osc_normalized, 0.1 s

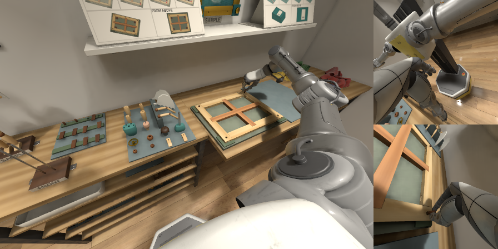R 629 -726 64, 32 -19 -93, 50 86 0, 0, tips 17 39 134, 17 61 135, 7 48 68, -11 46 61. L 306 360 218, 0 0 -100, 71 71 0, 104, tips 9 10 133, 25 -112 135, 6 -113 135, -11 -113 131. Base. Head -26 46. Camera 126 -36 501, 62 -31 -72, -44 -90 0

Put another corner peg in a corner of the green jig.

[0.000, -0.001, -0.004, 0.000, 0.000, 0.000, 1.00, 0.000, 0.000, 0.000, 0.000, 0.000, 0.000, 0.000, 0.000, 0.000, 0.000, 0.000, 0.000, 0.000, 0.000, 0.000, 0.000, 0.000, 0.000, -1.00, 0.000, 0.000, 0.000, 0.000, 0.000, 0.000, 0.000, 0.000, 0.000, 0.000, 0.000, 0.000, 0.000, 0.000, 0.000, 0.000, 0.000]
